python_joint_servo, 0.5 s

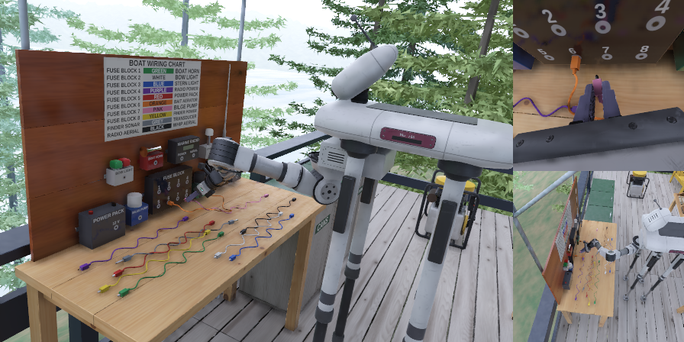R joints -43 107 113 115 134 64 -104, 832 -32 80, 69 16 -70, 23 -97 0, 13. Torso joints 624. Base. Camera -141 1242 732, 44 -85 -30, -87 -49 11
arm.servo_j([-0.749, 1.871, 1.966, 2.002, 2.332, 1.121, -1.811])
arm.gripper.move(0.013)
torso.move(0.624)
base.move(0.000, 0.000, 0.000)

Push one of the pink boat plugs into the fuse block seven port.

arm.servo_j([-0.797, 1.859, 2.005, 1.965, 2.401, 0.867, -1.632])
arm.gripper.move(0.000)
